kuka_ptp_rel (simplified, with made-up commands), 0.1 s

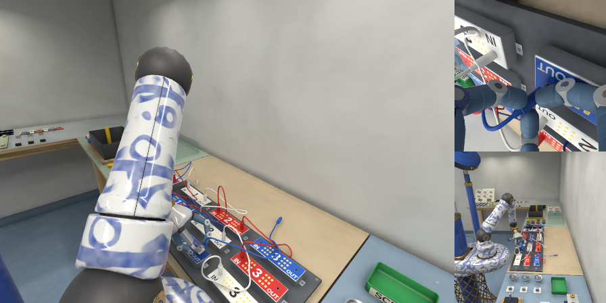R joints -40 39 28 125 -57 69 47, 310 181 54, 36 -60 -71, 50 77 -39, 12, tips 0 -12 132, 13 7 132, -13 7 132. Torso joints 574. Base. Camera 44 -210 538, 62 69 -37, 75 -66 1

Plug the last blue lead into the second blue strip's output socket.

PTP_REL {A1 0.19, A2 -0.12, A3 0.07, A4 0.28, A5 -0.11, A6 -0.65, A7 0.12}
GRIP(0.0)
SET_index({index_x -1.7, index_y -0.9, index_z -0.8})
SET_middle({middle_x 0.7, middle_y -1.0, middle_z 0.0})
